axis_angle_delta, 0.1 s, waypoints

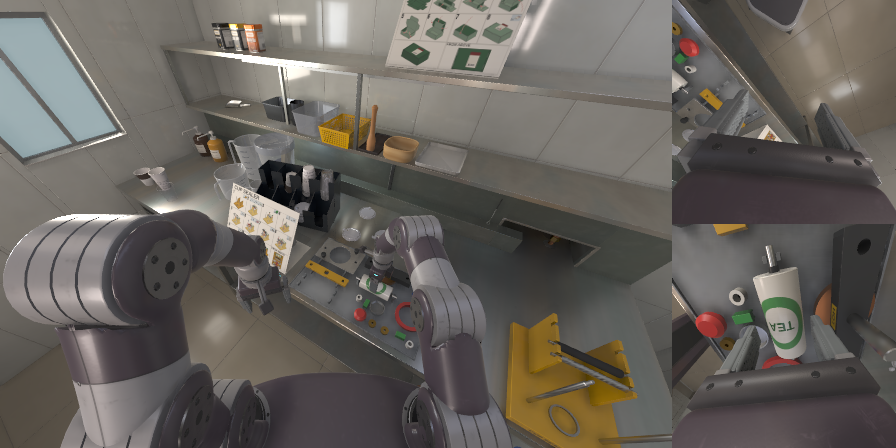R 515 -165 86, -1 0 -100, 85 -53 -1, 71. L 321 187 296, 1 0 -100, -28 96 0, 94. Base. Camera 24 1 882, 72 0 -69, 0 -100 0

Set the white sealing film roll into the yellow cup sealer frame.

right position: 0.1 -0.1 -2.3; rotation: 0.38 -0.80 0.47 1.1
left position: 0.1 0.0 0.0; rotation: -0.87 0.38 -0.31 0.3
base: 0.0 0.1 0.0
